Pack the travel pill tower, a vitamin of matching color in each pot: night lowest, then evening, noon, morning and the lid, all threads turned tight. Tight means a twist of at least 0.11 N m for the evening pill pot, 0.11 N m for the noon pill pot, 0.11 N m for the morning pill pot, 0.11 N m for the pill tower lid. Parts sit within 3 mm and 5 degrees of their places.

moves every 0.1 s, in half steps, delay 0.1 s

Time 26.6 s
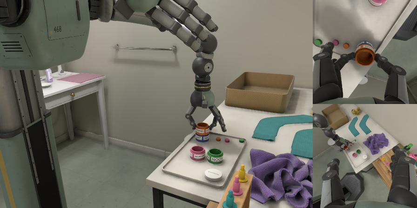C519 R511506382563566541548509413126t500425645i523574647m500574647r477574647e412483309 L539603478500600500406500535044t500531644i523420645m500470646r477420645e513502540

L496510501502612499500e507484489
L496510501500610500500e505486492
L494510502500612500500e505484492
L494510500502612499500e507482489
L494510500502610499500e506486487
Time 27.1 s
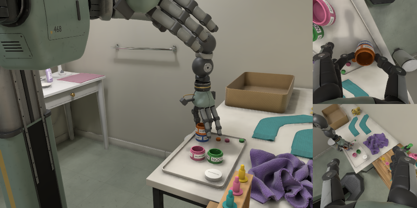C519 R511506382563566541548509413126t500425645i523574647m500574647r477574647e413483308 L539603478500600500483500599044t500531644i523420645m500470646r477420645e514496538

L494510502500610500500e505484490
L494510502500612500500e506482487
L495510504502612499500e507484485
Re502500499 L495510504502610499500e505484485
L495510504502610499500e506482483
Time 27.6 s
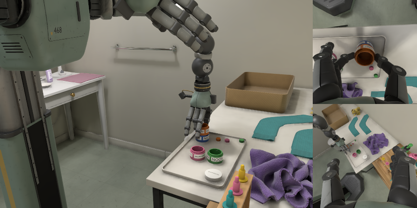C519 R511507382562566541548509413126t500425645i523574647m500574647r477574647e413484308 L539603478500600500575500566044t500532644i523420645m500470646r477420645e515490536

L495510504502612499500e506486483
Re503498501 L495510504502612499500e502500493
L495510504502612499500e502504493
Re503498501 L495510504502610499500e501508497
Re503498501 L495510504502612499500e500506496
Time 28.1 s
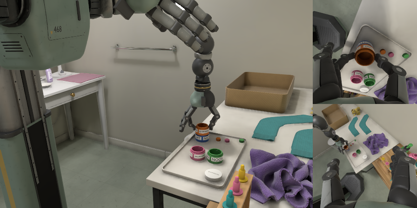C519 R511507382562566541548509413126t500425645i523574647m500574647r477574647e412483308 L539603478500600500595500469044t500532644i523420645m500470645r477420645e516487534

Re502498499 L495510504502612499500e501508497
L497510503501610497500e501512497
L497510503499610498500e500508500
Re504502500 L497510503500612500500e501508497
Re504500500 L497510503502610499500e500506496
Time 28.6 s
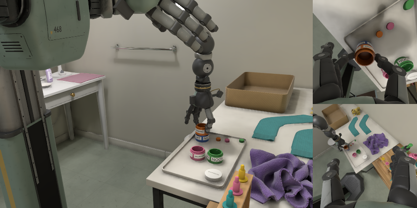C519 R511506382563566541548509413126t500425645i523574647m500574647r477574647e412483308 L540603478500600500522500402044t500532644i523420645m500471645r477420645e516487534

L497510503501610497500e502506495
L497510503499612498500e501504497
L496510501500608500500e505498490
L496510501500590500500
L496510501500568500500
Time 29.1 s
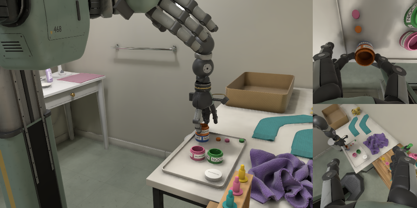C519 R511506382563566541548509413126t500425645i523574647m500574647r477574647e412483308 L540604478500600500432500426044t500532644i523420645m500470645r477420645e516485532

L497510503500538500500
L497510503500514500500
hold
hold
L496502501t500487497i500501500m500520495r500501500
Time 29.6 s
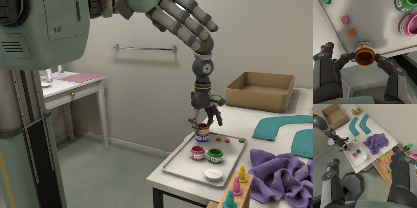C519 R511506382563566541548509413126t500425645i523574647m500574647r477574647e412483308 L540604478501600500421500439044t500532644i523420645m500470645r477420645e516484532

L496496501t500499500i500501500m500501500r500499500
Lt500501500i500499500m500500501r500499500
Lt500501500i500499500m500501500
L497496503t500501500m500501500r500501500
L499496503500496500500t500501500m500500499
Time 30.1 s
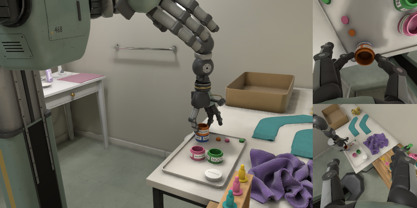C519 R511506382563566541548509413126t500425645i523574647m500574647r477574647e412483308 L539603478500600500421500439049t500534644i523420645m500468646r477420645e516484532

L499498503500474500500t500505500i500499499m500496500r500499499
L498500501498448501500t500508500i500489493m500493500r500488493
L499500503498420501500i500486492m500493500r500485491
L499498503498398501500t500504500i500486492m500496500r500485490
L497498503499388503500i500487491r500487491
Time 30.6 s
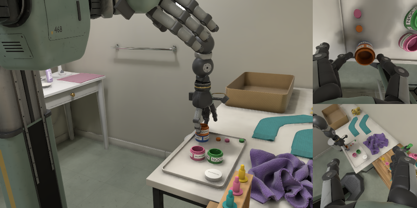C519 R511506382563566541548509413126t500425645i523574647m500574647r477574647e412483308 L539603478500600500467500406062t500541644i523407637m500461646r477408637e516488535

L497500503499388503500i500493494r500491493
L499500503500388500500i500494494r500494495e498522505
L498498501500388500500r500498498
L496498501498388501500i500497498r500496496
L497498503498386501500i500498498r500497498
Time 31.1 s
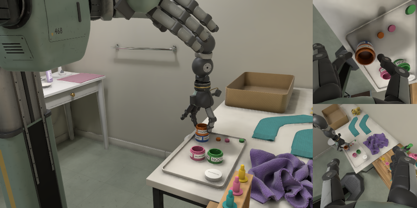C519 R511506382563566541548509413126t500425645i523574647m500574647r477574647e412483309 L539603478500600500566500425062t500541644i523402633m500461646r477401632e514495538

L498500501499386503500i500497497e496520501
L500500500499386503500i500496496r500497497
L498500501498388501500
L497500503500390500500
L499498503498388501500e496518501
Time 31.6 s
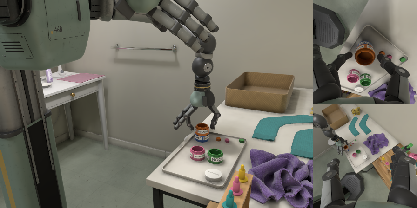C519 R511507382562566541548509413126t500425645i523574647m500574647r477574647e412483308 L539603478500600500598500521062t500541644i523398629m500461646r477398629e513501540

L500498500498386501500
L498498501498388501500
L498498501498386501500e497514499
L499498503499388503500e502498495
L500498500499392503500
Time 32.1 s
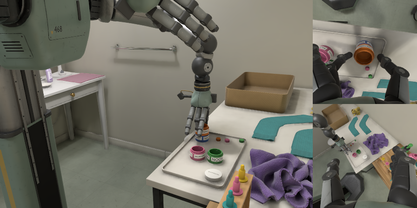C519 R511506382563566541548509413126t500425645i523574647m500574647r477574647e412483308 L539603478500600500528500596062t500541644i523397629m500461646r477397629e512504541

L500498500498410501500e500506496
L498500501498432501500e504492494
L499500503500462500500
L498498501500486500500
hold
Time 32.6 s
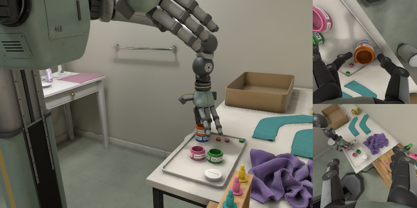C519 R511507382563566541548509413126t500425645i523574647m500574647r477574647e412483308 L539603478500600500476500597062t500541644i523397629m500461646r477397629e512503540

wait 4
Lt500497500m500503500
Lt500495500m500505500
hold
Lt500495500m500505500
Lt500495500m500504500
Lm500505500
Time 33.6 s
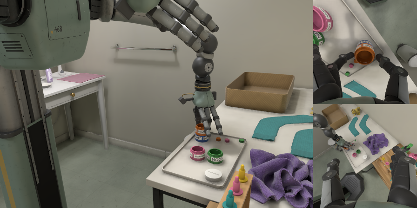C519 R511506382563566541548509413126t500425645i523574647m500574647r477574647e412483308 L539603478500600500476500597051t500535645i523397629m500467646r477397629e512503540

Lt500496500
Lt500499500m500499500
Lt500491498i500503502m500513497r500502502
Lt500482495i500505504m500528491r500506505
Lt500474492i500506505m500539485
Li500506505m500537485r500506505
L499500503t500473492i500506505m500537485r500506505
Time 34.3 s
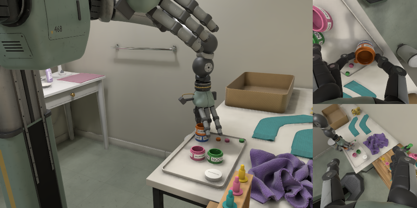C519 R511507382563566541548509413126t500425645i523574647m500574647r477574647e412483308 L539603478500600500476500597044t500532644i523402633m500471646r477402633e512503540

L499504503i500507505r500506505
L498508501500514500500t500474492i500507504r500507505
L498510501500538500500i500507504r500507504
L498512501501566497500i500507504r500505503e505490492
L498512501501592497500i500506503r500506503e507482491
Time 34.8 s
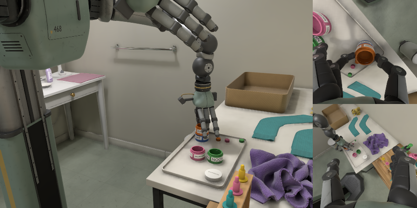C519 R511506382563566541548509413126t500425645i523574647m500574647r477574647e412483308 L539603478500600500495500600044t500532644i523412639m500471646r477412640e513502540

L497512499502608499500i500505503r500507504
L496512500502612499500i500505503
L496512500500612500500r500505503
L496512500500612500500i500504502
L496512500502612499500i500504502e508482482
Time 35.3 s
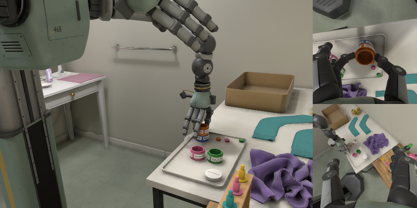C519 R511506382563566541548509413126t500425645i523574647m500574647r477574647e412483308 L539604478500600500582500558044t500532644i523419643m500471645r477419644e514497538

L496512500502612499500e509478479
L496512500502614499500e509480479
L494512500502614499500
L494514500502614499500
L494516502500610500500
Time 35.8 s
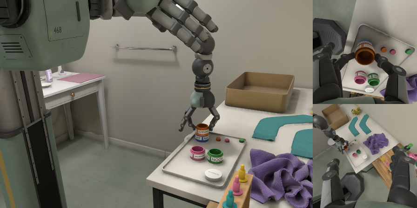C519 R511506382563566541548509413126t500425645i523574647m500574647r477574647e412483309 L539604478500600500591500459044t500532644i523422645m500471645r477420645e516490534

L493520505499612498500
L494522502499614498500e504502488
L495522504502614499500e502516493
L495522504502612499500e502514493
L493522505502610499500e500512496
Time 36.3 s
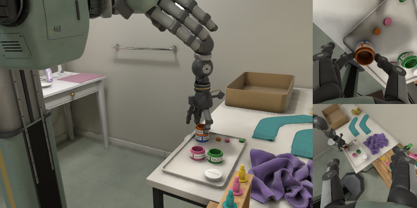C519 R511506382563566541548509413126t500425645i523574647m500574647r477574647e412483308 L539604478500600500509500400044t500531644i523422645m500470645r477420645e516488533

L495522504500612500500e500510496
L495522504500602500500
L494522507502582499500
L494522507503558501500
L493522509501534502500
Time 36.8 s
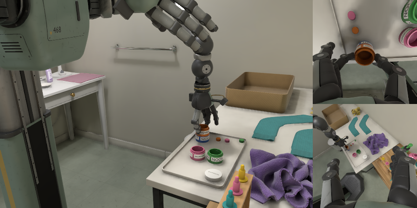C519 R511506382563566541548509413126t500425645i523574647m500574647r477574647e412483308 L539604477501600500429501429044t500531644i523422645m500470645r477420645e517485531

L495522508501518502500
L495522508501510502500
L495522508501506502500
hold
hold
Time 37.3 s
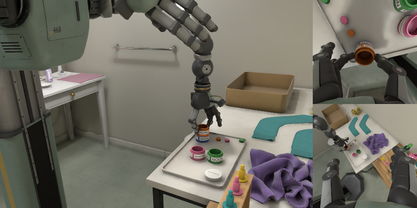C519 R511506382563566541548509413126t500425645i523574647m500574647r477574647e413483309 L539604478500600499421500438044t500531644i523422645m500470645r477420645e517485532

L496510506t500487497m500520495
L497500503t500499500m500501500
L496500501t500501500m500500501
L496498501500502500500m500499500
Lt500501500
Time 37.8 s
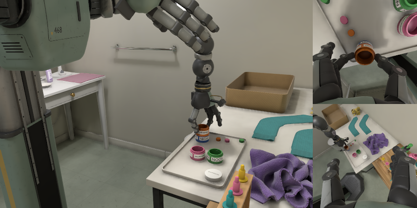C519 R512507382562566541548509413126t500425645i523574647m500574647r477574647e412483309 L539604478500600500421500439048t500533644i523422645m500468646r477420645e517484531

hold
L498498501t500505500i500498499m500497500r500499499
L498494501t500508500i500488494m500493500r500488493
L499480503i500483491m500493501r500486492
L501468502499498498500t500505501i500484490m500496501r500486492
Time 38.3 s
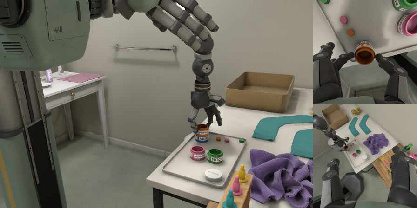C519 R511506382563566541548509413126t500425645i523574647m500574647r477574647e412483308 L539603478500600500420500439057t500538644i523416642m500464646r477415642e516483532

L506460500498486494500t500502501i500488491r500490492
L517460500495470487500i500492493
L537482495489452476500i500493494r500495496
L553508493482436468500i500495496
L551536494477434468500
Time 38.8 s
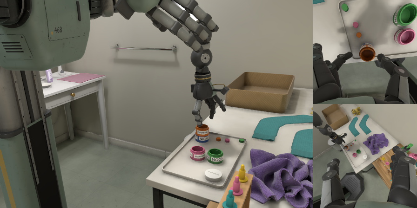C519 R511506382563566541548509413126t500425645i523574647m500574647r477574647e412483308 L546595476514599496441505420063t500541645i523400631m500461646r477404635e514482538

L544552496477442474500r500496496
L525548499485462484500r500496496
L511534500492482490500
L502518499496494495500
hold
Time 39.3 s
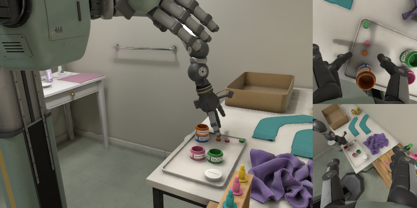C519 R511507382562566541548509413126t500425645i523574647m500574647r477574647e412483308 L554606475533594492475500403063t500541645i523397629m500461646r477402633e514492539

hold
hold
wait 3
L496504501t500497500m500503500
L496510501t500493500m500507500
L496516501t500490500m500510500
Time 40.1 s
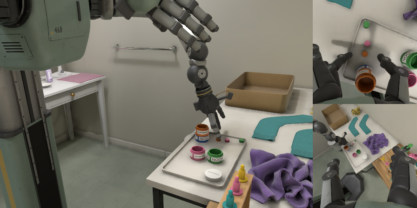C519 R511506382563566541548509413126t500425645i523574647m500574647r477574647e412483308 L554607475533594491475500403061t500540645i523397629m500462646r477402633e514493539

L499520503t500488500m500512500
L499520503t500491500m500507500
L498516501t500496499i500502502m500506499r500497497
L498514501t500499500i500499500m500501500r500495496
L498510501t500496500m500503500
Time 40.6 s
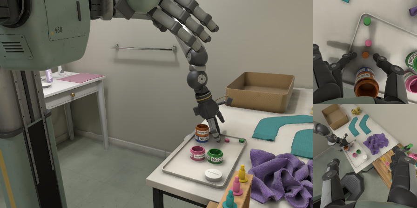C519 R511506382563566541548509413126t500425645i523574647m500574647r477574647e412483308 L554613475533594491475500403038t500529645i523398630m500474646r477402633e514496538

Lt500497500i500501500m500502500r500496496
Lt500494499i500503503m500508499r500500499
Lt500494498i500506505m500508498r500504503
L499502503t500494498i500505504m500508498r500505504
Lt500494499i500505504m500505499r500503503
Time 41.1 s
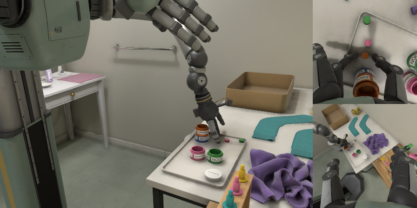C519 R511506382563566541548509413126t500425645i523574647m500574647r477574647e412483308 L554613475533594491475500403026t500524644i523403634m500481645r477405636e514497538

Lt500501501i500495496m500495502r500490491
Li500491492m500497502r500490491
Lt500499502m500500502
Lt500497501m500503501
L496502501m500503501
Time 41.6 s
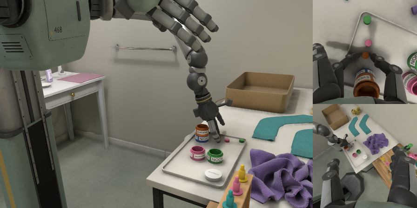C519 R511506382563566541548509413126t500425645i523574647m500574647r477574647e412483308 L554613475533594491475500403023t500522645i523401633m500481646r477399630e514497538

Lt500495500m500505500
Lt500495500m500505500
Lt500495500m500505500
Lt500495500m500505500
L500504504t500497500m500502500
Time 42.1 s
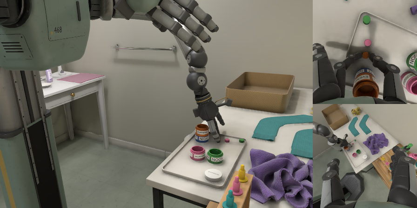C519 R511506382563566541548509413126t500425645i523574647m500574647r477574647e412483308 L554613475533594491475500403014t500518645i523402633m500487647r477398629e514497538

Lt500497499i500496497m500505498r500500501
Lt500494497i500500499m500508496r500503503
Li500503502r500506505
Lt500493498i500506505m500508497r500506505
Li500506505r500506505
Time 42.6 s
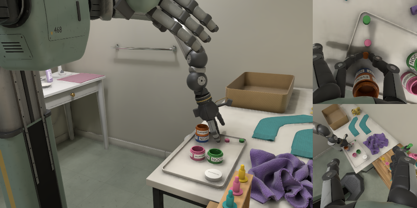C519 R511507382563566541548509413126t500425645i523574647m500574647r477574647e412483308 L554613475533594491475500403012t500517645i523403634m500488646r477402633e514497538

Li500507505r500506505
Lr500507505
Li500504503r500507505
L500498504i500505503r500506504
L498490505r500506503e502490495
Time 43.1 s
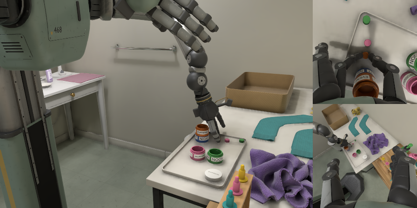C519 R511507382563566541548509413126t500425645i523574647m500574647r477574647e412483308 L554613475533594491475500403012t500517645i523410640m500488646r477411639e514497538

L499476503t500495499i500501500m500507498r500503502
L496460500t500497499i500499499m500505499
L484438502r500498499
L470422505i500498499m500506498r500498498
L449438511i500498499r500497498
